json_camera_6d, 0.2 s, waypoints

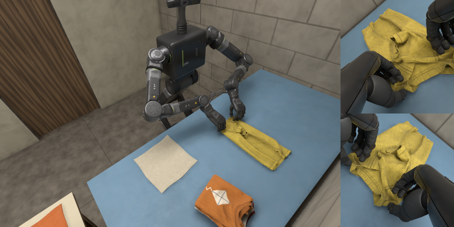R 311 80 1174, 22 64 73, 75 37 -55, 18, tips 15 29 124, 21 62 125, 4 61 124, -12 57 122, -28 61 109. L 416 29 1212, -1 79 62, -43 -56 71, 15, tips 15 -30 124, 21 -59 126, 4 -60 125, -13 -62 121, -28 -62 109. Base. Camera 1712, -9 -72 -69
{"right": {"position": [0.311, 0.080, 1.174], "rotation": [0.624, -0.670, 0.403, 0.750, 0.369, -0.549], "gripper": 0.018, "thumb": [0.015, 0.029, 0.124], "index": [0.021, 0.062, 0.125], "middle": [0.004, 0.061, 0.124], "ring": [-0.012, 0.057, 0.122], "little": [-0.028, 0.061, 0.109]}, "left": {"position": [0.416, 0.029, 1.212], "rotation": [-0.904, 0.254, -0.343, -0.427, -0.560, 0.710], "gripper": 0.015, "thumb": [0.015, -0.030, 0.124], "index": [0.021, -0.059, 0.126], "middle": [0.004, -0.060, 0.125], "ring": [-0.013, -0.062, 0.121], "little": [-0.028, -0.062, 0.109]}, "base": [0.000, 0.000, 0.000]}

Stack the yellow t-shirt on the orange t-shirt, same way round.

{"right": {"position": [0.313, 0.082, 1.173], "rotation": [0.625, -0.670, 0.402, 0.750, 0.370, -0.548], "gripper": 0.010, "thumb": [0.015, 0.034, 0.124], "index": [0.021, 0.058, 0.125], "middle": [0.004, 0.058, 0.125], "ring": [-0.012, 0.051, 0.121], "little": [-0.028, 0.056, 0.109]}, "left": {"position": [0.417, 0.032, 1.212], "rotation": [-0.904, 0.254, -0.343, -0.427, -0.561, 0.709], "gripper": 0.006, "thumb": [0.015, -0.035, 0.124], "index": [0.021, -0.052, 0.126], "middle": [0.004, -0.056, 0.126], "ring": [-0.013, -0.057, 0.121], "little": [-0.028, -0.057, 0.109]}, "base": [0.000, 0.000, 0.000]}
